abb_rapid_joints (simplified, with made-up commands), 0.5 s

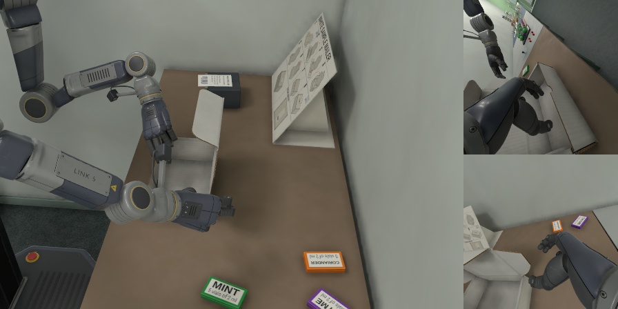R joints 45 94 -135 76 48 17 123, 607 -180 165, 8 81 -59, 98 -18 -12, 62, tips 15 9 124, 23 85 125, 6 86 125, -10 41 65, -22 39 59. L joints -47 16 49 99 27 -87 -94, 472 62 91, 41 0 -91, -5 100 -3, 58, tips 15 -10 124, 23 -83 125, 6 -83 125, -10 -40 66, -21 -39 59. Torso joints 639. Base. Camera 667 -942 895, -2 78 -62, 100 5 4
T_ROB_R: MoveAbsJ [45.3,94.3,-135.5,76.3,47.5,16.9,123.0], v10, fine, tool0;
T_ROB_R: g_MoveTo 61.7;
T_ROB_R: Set_thumb [15.0,8.5,124.1];
T_ROB_R: Set_index [23.4,84.9,124.9];
T_ROB_R: Set_middle [6.2,85.7,124.9];
T_ROB_R: Set_ring [-9.8,40.7,65.4];
T_ROB_R: Set_little [-21.5,39.5,59.0];
T_ROB_L: MoveAbsJ [-46.9,15.9,48.9,98.9,26.8,-86.7,-94.5], v10, fine, tool0;
T_ROB_L: g_MoveTo 57.9;
T_ROB_L: Set_thumb [15.2,-10.4,124.2];
T_ROB_L: Set_index [23.5,-83.0,125.4];
T_ROB_L: Set_middle [6.5,-83.5,125.5];
T_ROB_L: Set_ring [-9.8,-40.3,65.8];
T_ROB_L: Set_little [-21.0,-39.4,59.3];
Set_torso [638.9];
Set_base [0.0,0.0,0.0];

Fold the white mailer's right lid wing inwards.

T_ROB_R: MoveAbsJ [45.0,94.3,-135.1,76.3,49.8,14.8,125.8], v20, fine, tool0;
T_ROB_R: g_MoveTo 61.9;
T_ROB_R: Set_thumb [15.2,9.1,124.0];
T_ROB_R: Set_index [23.1,85.0,125.1];
T_ROB_R: Set_middle [6.1,85.9,125.0];
T_ROB_R: Set_ring [-9.8,40.7,64.6];
T_ROB_R: Set_little [-21.3,39.5,59.1];
T_ROB_L: MoveAbsJ [-42.4,18.3,47.9,82.7,27.3,-76.3,-105.0], v200, fine, tool0;
T_ROB_L: g_MoveTo 58.1;
T_ROB_L: Set_thumb [15.2,-10.2,124.2];
T_ROB_L: Set_ring [-9.9,-40.2,65.7];
T_ROB_L: Set_little [-21.5,-39.4,58.8];
Set_base [0.0,0.1,0.0];
